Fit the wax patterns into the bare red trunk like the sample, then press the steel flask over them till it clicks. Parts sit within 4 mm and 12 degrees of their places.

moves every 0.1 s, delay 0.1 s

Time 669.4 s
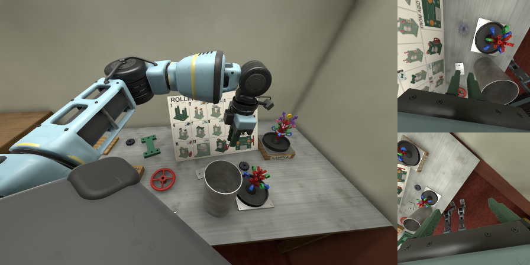C541 R616536279500600500581500441110e619516210 L525583333492600500504500400018e457532339 E536541

L433501515500501494500
L434503514500501494500
L434504514500501493500
L434505513500502493500
L433505513500502493500
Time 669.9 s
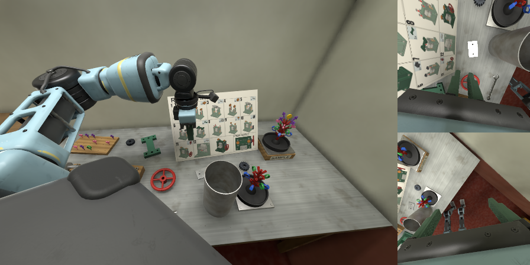C541 R617536279500600500581500441110e619517210 L490584341506600500502500400018e414537335 E536541

L433505512500501493500
L433505511500501493500
L434506511500501493500
L434506512500501493500e455512449
L434506512500501493500e464514451
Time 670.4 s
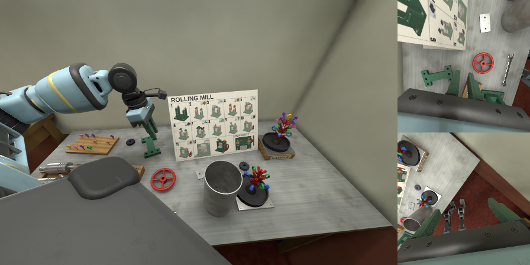C541 R616536279500600500581500441110e619516210 L450587348521598500499500400018e375545306 E536541

L433506511500501493500e472513454
L434505511500502493500e479510459
L434505511500502493500e485509466
L434506511500502494500e490508473
L434506511500501494500e493506480
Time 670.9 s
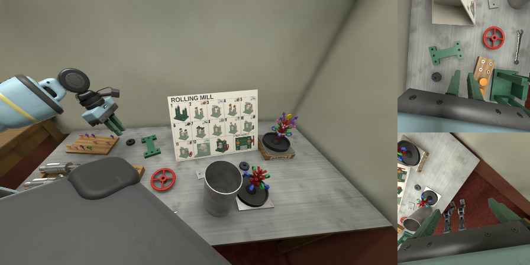C541 R617536279500600500581500441110e619516210 L418590353532595498496499400018e366550288 E536541

L434505512500501493500e496505487
L434505511500502493500e499503497
L436507511500502494500
L440510511500501494500
L446516510500501495500
